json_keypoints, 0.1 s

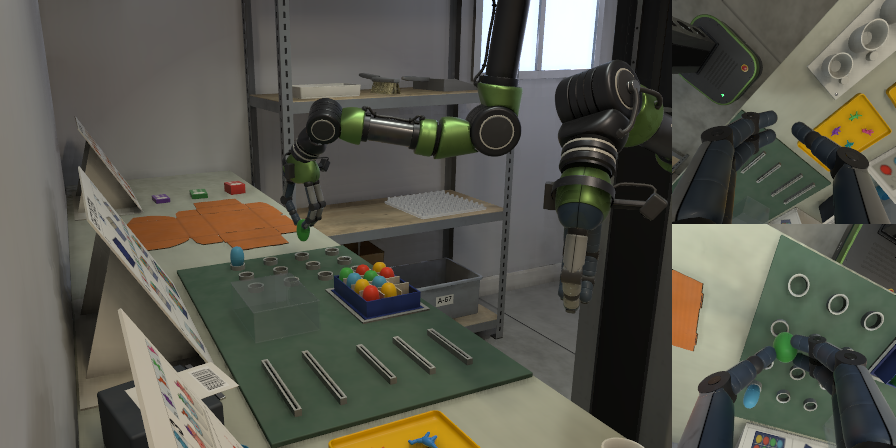R 454 -443 902, 0 0 -100, -48 88 0, 16, tips 0 -17 145, 12 16 146, -12 16 147. L 379 289 981, 0 0 -100, 77 64 0, 16, tips 0 17 146, 12 -16 146, -12 -16 146. Base. Camera 905 803 1266, -38 -88 -27, -92 40 -2
{"right": {"points": [453.9, -442.5, 1021.6, 462.4, -458.7, 901.7, 445.4, -427.4, 901.6], "thumb": [0.0, -16.8, 144.7], "index": [11.5, 15.6, 146.4], "middle": [-11.5, 16.4, 146.7]}, "left": {"points": [378.6, 289.9, 1101.2, 392.4, 300.8, 981.2, 364.9, 277.9, 981.3], "thumb": [0.0, 17.1, 145.6], "index": [11.5, -15.7, 146.4], "middle": [-11.5, -15.7, 146.4]}, "base": [0.0, 0.0, 0.000]}

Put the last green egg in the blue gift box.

{"right": {"points": [440.6, -389.5, 1044.9, 446.2, -398.9, 924.9, 435.0, -381.0, 924.9], "thumb": [0.0, -10.4, 142.5], "index": [11.5, 10.0, 144.1], "middle": [-11.5, 9.5, 144.6]}, "left": {"points": [378.6, 290.4, 1101.1, 392.2, 301.1, 981.0, 365.0, 278.4, 981.2], "thumb": [0.0, 17.1, 145.7], "index": [11.5, -15.8, 146.3], "middle": [-11.5, -15.8, 146.3]}, "base": [0.0, 0.1, 0.000]}
